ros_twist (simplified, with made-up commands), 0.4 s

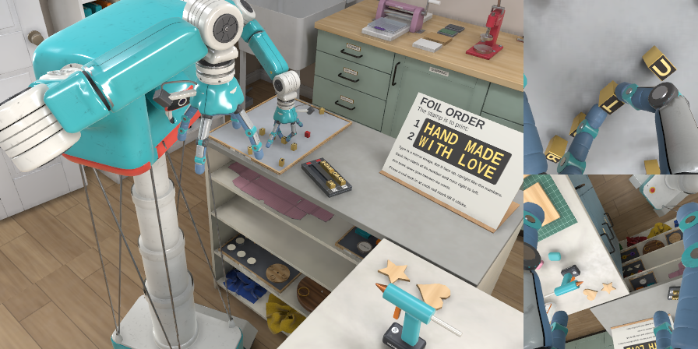R 380 -300 524, 0 0 -100, 0 100 0, 126, tips 0 -73 123, 72 0 123, 0 72 123, -72 0 123. L 244 481 35, 1 -1 -100, 93 -36 1, 15, tips 0 15 123, 93 0 112, 0 -14 123, -89 0 114. Base. Camera 699 -923 990, -29 74 -61, 93 36 1

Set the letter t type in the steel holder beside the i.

right_twist: {linear: {x: 0.000, y: 0.000, z: 0.000}, angular: {x: 0.00, y: 0.00, z: 0.00}}
right_gripper: {position: 0.126}
right_thumb: {thumb_x: 0.000, thumb_y: 0.000, thumb_z: 0.000}
right_index: {index_x: 0.000, index_y: 0.000, index_z: 0.000}
right_middle: {middle_x: 0.000, middle_y: 0.000, middle_z: 0.000}
right_ring: {ring_x: 0.000, ring_y: 0.000, ring_z: 0.000}
left_twist: {linear: {x: 0.036, y: -0.029, z: 0.092}, angular: {x: 0.00, y: 0.00, z: -0.71}}
left_gripper: {position: 0.000}
left_thumb: {thumb_x: 0.000, thumb_y: 0.000, thumb_z: 0.000}
left_index: {index_x: 0.006, index_y: 0.000, index_z: -0.006}
left_middle: {middle_x: 0.000, middle_y: 0.000, middle_z: 0.000}
left_ring: {ring_x: 0.000, ring_y: 0.000, ring_z: 0.000}
cmd_vel: {linear: {x: 0.000, y: 0.000}, angular: {z: 0.000}}
